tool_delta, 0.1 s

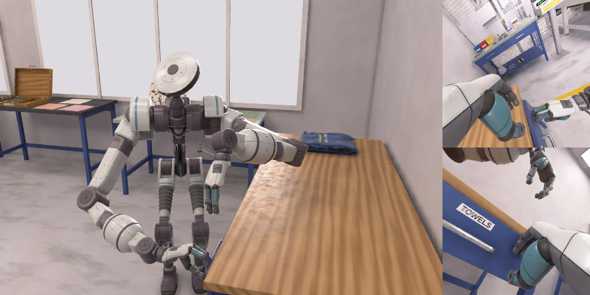R -64 894 1201, 74 57 -34, 52 -82 -25, 43, tips 21 26 153, 30 89 155, 6 89 154. L -29 639 1249, 0 100 0, 14 0 99, 43, tips 21 -26 153, 30 -89 154, 6 -89 155. Base. Camera 1587, 0 31 95, 100 0 0

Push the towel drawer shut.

R501501502500500500502t500499500i499504501 L500500500500500500499t500500500i500499500m500500499 B500500500
